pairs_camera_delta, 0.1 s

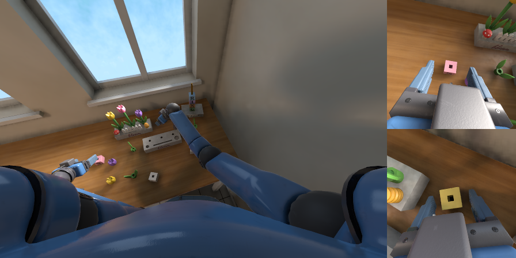R -215 -62 872, -48 17 86, 58 -68 45, 72. L -520 151 621, -21 -21 95, 96 -24 15, 72. Base. Head 0 56. Camera 1492, 0 -56 -83

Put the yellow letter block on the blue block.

R: position x=+0 y=+0 z=+0 grip=-40 | base forward=+0 left=+0 turn_left=+0.0
